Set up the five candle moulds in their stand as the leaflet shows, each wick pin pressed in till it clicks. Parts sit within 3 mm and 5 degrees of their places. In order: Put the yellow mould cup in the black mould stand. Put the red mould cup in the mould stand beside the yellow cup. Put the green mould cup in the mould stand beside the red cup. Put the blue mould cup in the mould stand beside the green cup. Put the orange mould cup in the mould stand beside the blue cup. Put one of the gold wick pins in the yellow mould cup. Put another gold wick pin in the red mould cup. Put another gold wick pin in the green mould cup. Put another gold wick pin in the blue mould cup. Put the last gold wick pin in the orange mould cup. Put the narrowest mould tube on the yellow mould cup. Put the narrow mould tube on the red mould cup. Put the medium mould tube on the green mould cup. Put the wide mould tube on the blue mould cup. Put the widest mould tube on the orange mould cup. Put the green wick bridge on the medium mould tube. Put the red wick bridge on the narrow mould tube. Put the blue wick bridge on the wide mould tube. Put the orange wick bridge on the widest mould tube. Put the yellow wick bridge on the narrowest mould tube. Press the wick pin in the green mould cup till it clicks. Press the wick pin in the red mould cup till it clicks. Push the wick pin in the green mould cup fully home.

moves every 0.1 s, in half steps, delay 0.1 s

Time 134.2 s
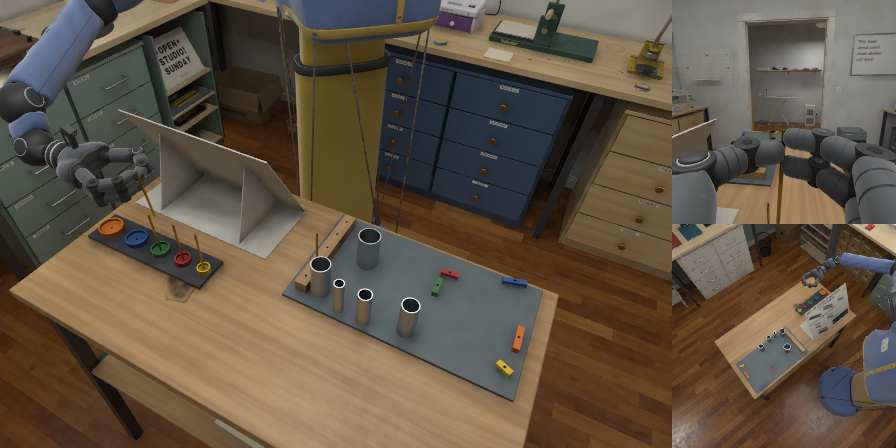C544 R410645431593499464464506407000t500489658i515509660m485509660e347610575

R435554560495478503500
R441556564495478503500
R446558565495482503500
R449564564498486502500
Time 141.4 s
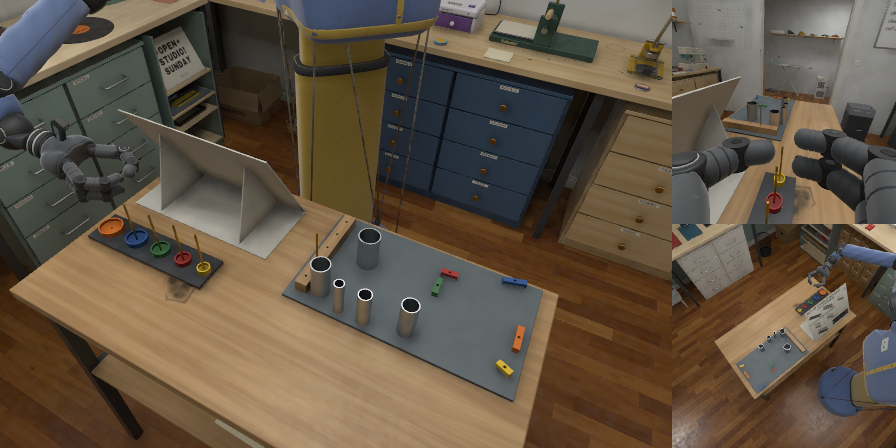C544 R402652440592524468467498406017t500480659i515519660m485519660e344603576

R594458465503524519500
R596466465504524517500
R598472463502526516500
R598474461500530516500
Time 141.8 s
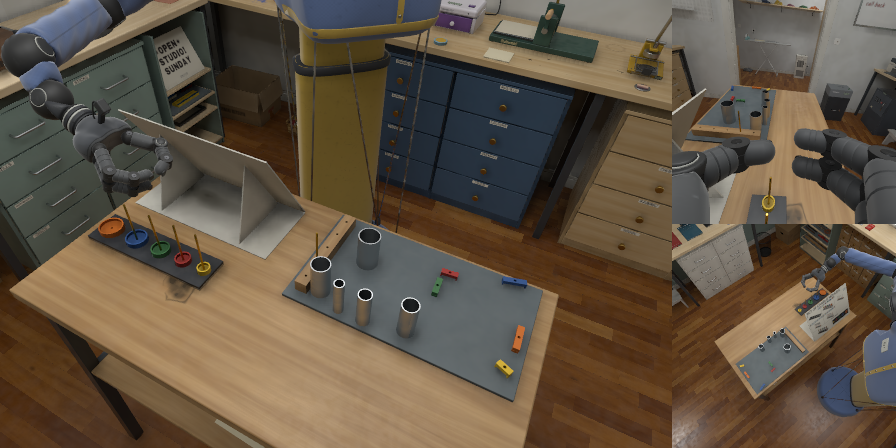C544 R422644431580538453452495413017t500480659i515519660m485519660e350616582

R600478463498534514500e525542493
R602480466494534513500
R603486468492534511500
R605494470491536507500
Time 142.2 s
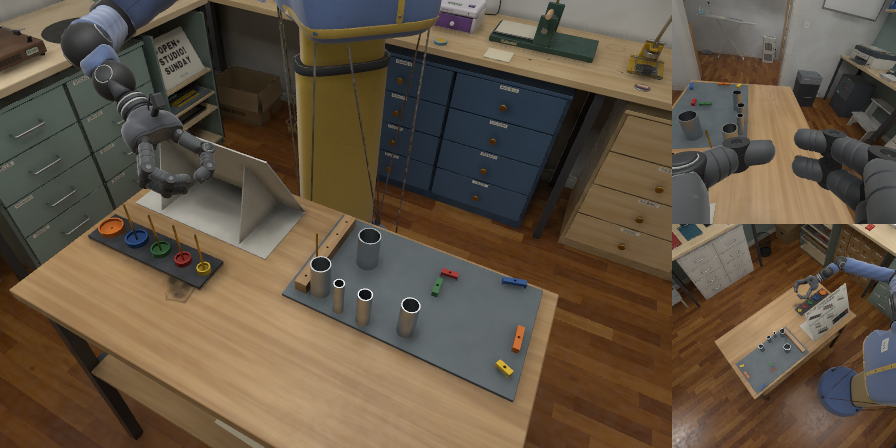C544 R443640422562545435433487427017t500480659i515519660m485519660e356625579

R605498470490536503500
R605498470490534501500
R606498476490534499500e593600473
R607498485488534496500e592588480
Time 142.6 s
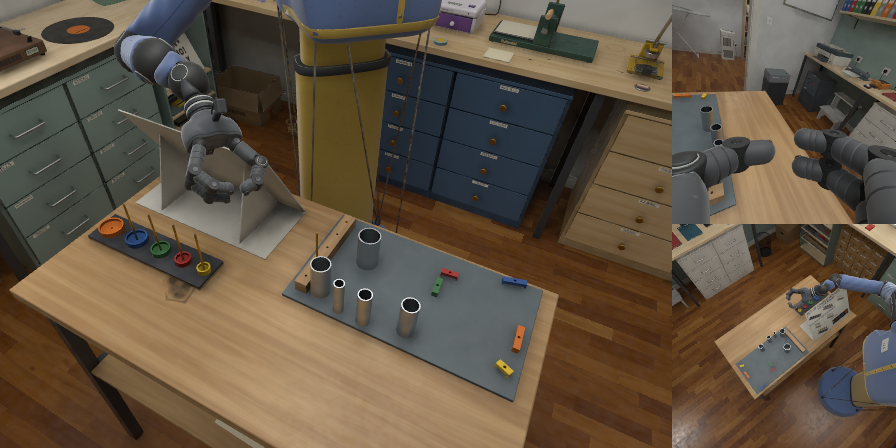C544 R465639414541541419416481448017t500480659i515519660m485519660e370643570

R595502499489528494500e591580502
R581508511489522492500e605582527
R574512516489520492500e625586542
R569520526489520494500e636582555
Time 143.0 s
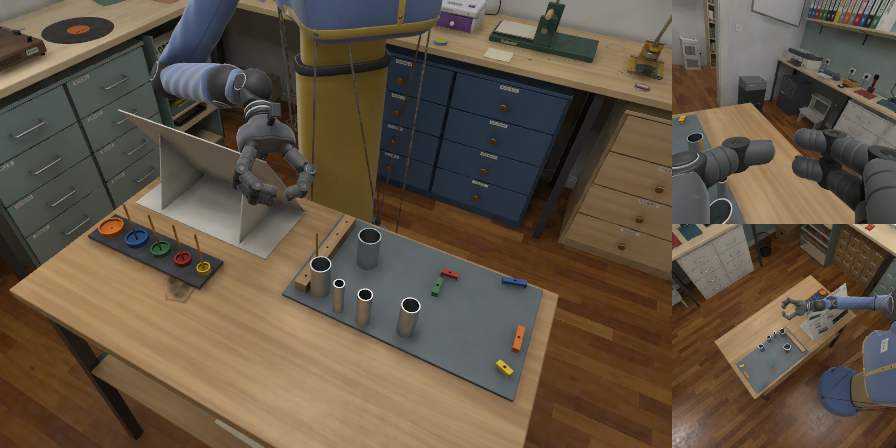C544 R484639413526533409407483467017t500480659i515519660m485519660e390661569

R564526535487518494500e632568565
R559532542487520492500e618552565
R551544554485522492500e593534570
R541556566481524491500e590524593
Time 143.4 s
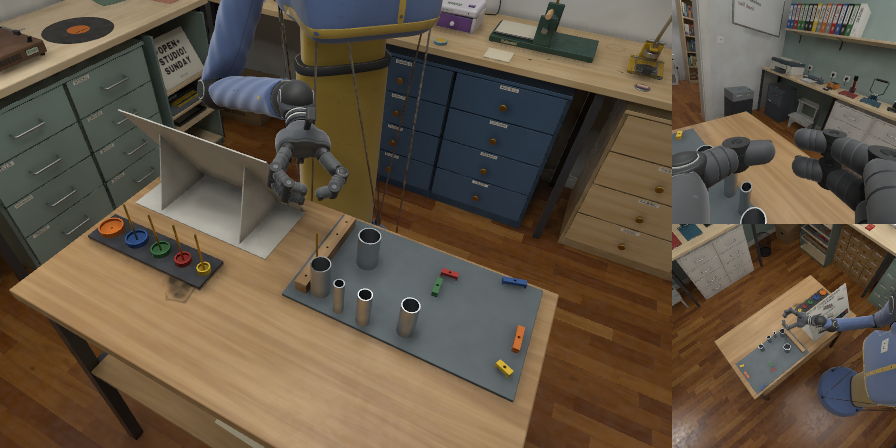C544 R496645421515524404403487482017t500480659i515519660m485519660e418676580

R526570572481524489500
R512580570481524489500
R503590565481522489500
R496596556481518491500
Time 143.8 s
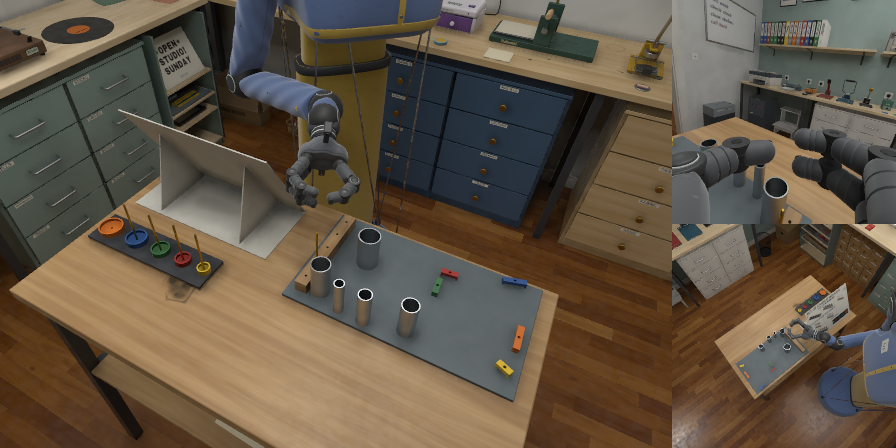C544 R500660435499510401400494500017t500480659i515519660m485519660e436678602

R492596541485512494500e509486550
R494594529489506494500e498490528
R494576513e501496510
R499550496498502498500e503504494
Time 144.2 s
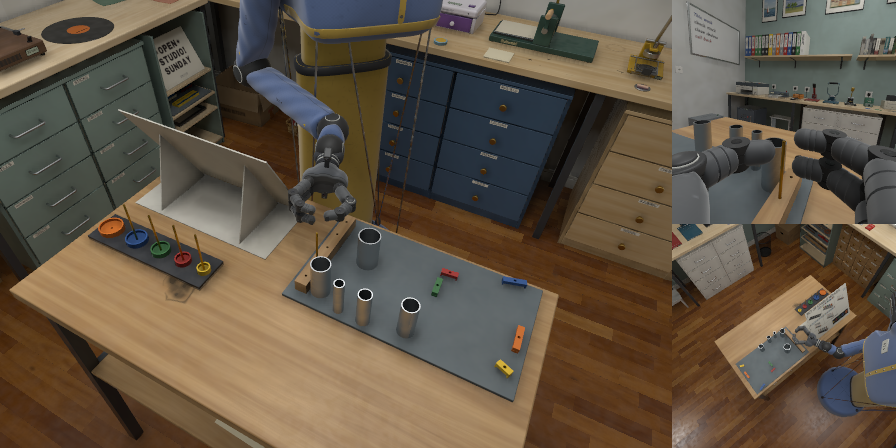C544 R498681443492500400400500508017t500480659i515519660m485519660e439675615

R501526492
hold
hold
hold
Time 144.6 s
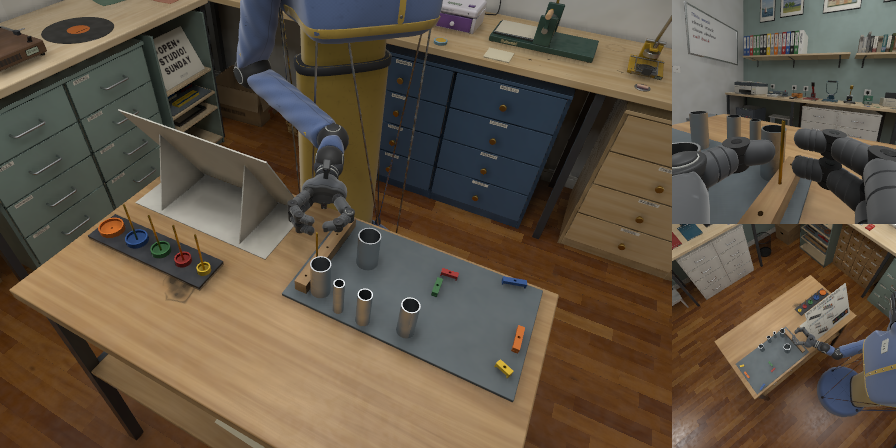C544 R498686442491500400400500509017t500480659i515519660m485519660e440676614

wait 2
R502498500
R502500498
hold
R500498502
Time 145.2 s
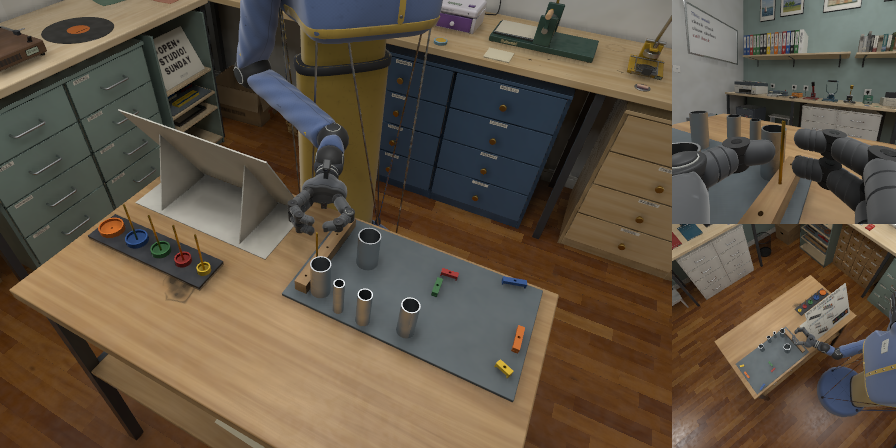C544 R498686442491500400400500509017t500480659i515519660m485519660e440676613

hold
hold
R502498488
R502496474
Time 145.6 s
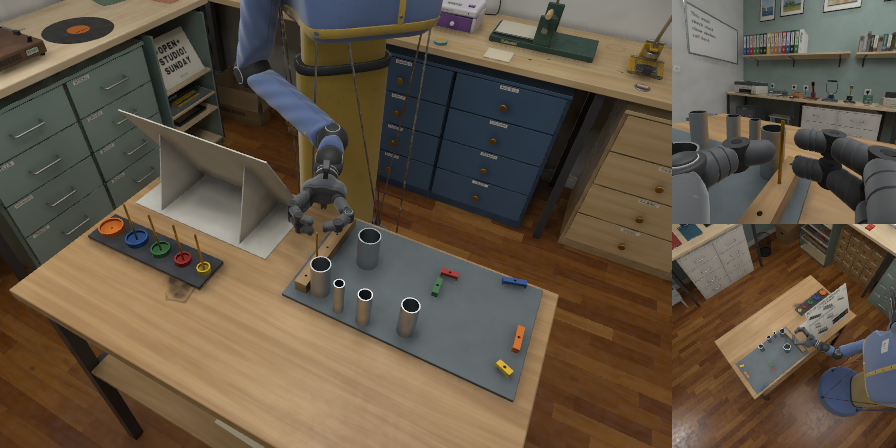C544 R497686442491500400400500509017t500480659i515519660m485519660e440676614

R500498470
R500498472
R499496478
R500496486
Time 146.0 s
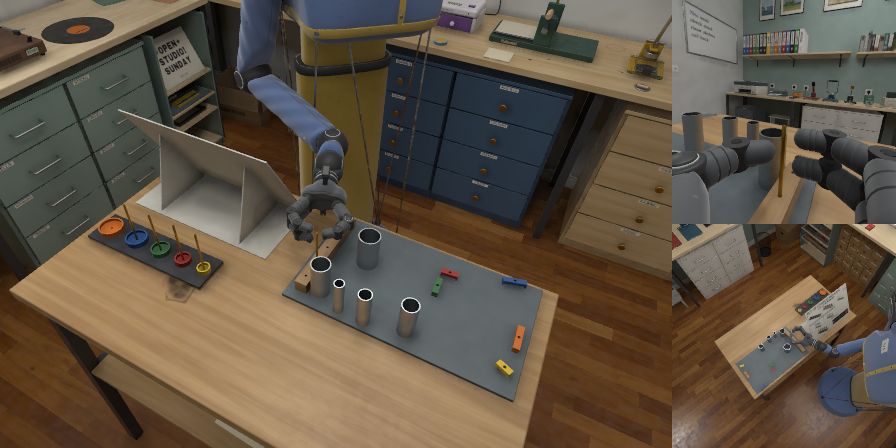C544 R497686435491500400400500509017t500480659i515519660m485519660e441678608

R501496492
hold
R502498502
hold
